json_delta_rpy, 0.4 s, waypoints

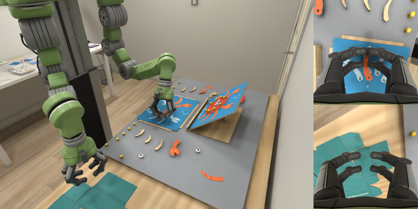R 419 -392 74, 0 0 -100, 36 93 0, 19, tips 18 -18 131, 18 18 131, -18 18 131, -18 -18 131. L 446 26 42, 3 -34 -94, -99 -11 0, 0, tips 18 8 130, 18 -4 130, -18 -12 131, -18 12 131. Base. Camera 845 -610 580, -47 71 -53, 85 52 -6

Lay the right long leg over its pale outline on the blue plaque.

{"right": {"position": {"x": -0.2, "y": 0.3, "z": 0.4}, "rotation": {"roll": -0.3, "pitch": -0.2, "yaw": 0.3}, "thumb": {"thumb_x": 0.0, "thumb_y": 0.1, "thumb_z": -0.6}, "index": {"index_x": 0.0, "index_y": 0.3, "index_z": 0.1}, "middle": {"middle_x": 0.0, "middle_y": 0.3, "middle_z": 0.1}, "ring": {"ring_x": 0.0, "ring_y": -0.3, "ring_z": 0.1}}, "left": {"position": {"x": 0.6, "y": -4.5, "z": -2.9}, "rotation": {"roll": -0.2, "pitch": -0.3, "yaw": 0.1}, "thumb": {"thumb_x": 0.0, "thumb_y": -1.6, "thumb_z": -1.5}, "index": {"index_x": 0.0, "index_y": 3.0, "index_z": -1.6}, "middle": {"middle_x": 0.0, "middle_y": 3.6, "middle_z": -1.9}, "ring": {"ring_x": 0.0, "ring_y": -3.9, "ring_z": -2.1}}, "base": {"forward": -0.4, "left": -0.1, "turn_left": 0.0}}
